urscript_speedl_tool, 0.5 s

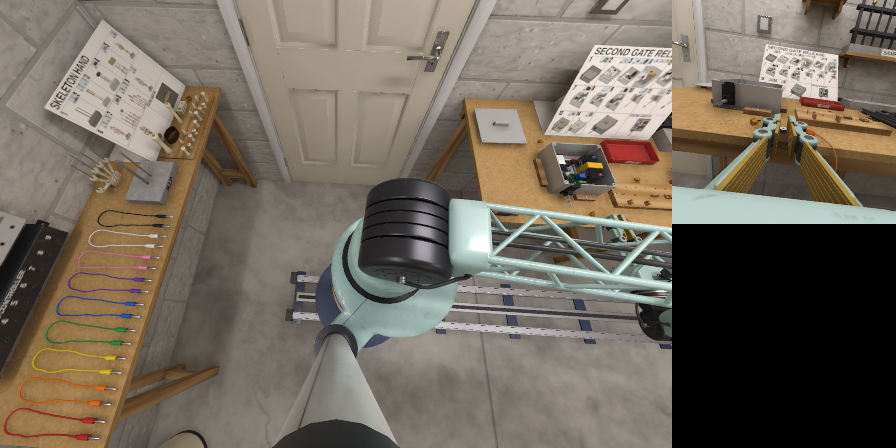R 984 788 316, 6 9 99, 100 0 -6, 12. Base. Head -45 69. Camera 1627, 0 93 36, 100 0 0

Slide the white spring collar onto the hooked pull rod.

speedl(in_tool([0.040, -0.005, -0.002, 0.00, -0.13, -0.01]), a=5)
rq_move(255)
set_base([0.000, 0.000, 0.000])
set_head([0.00, 0.00])
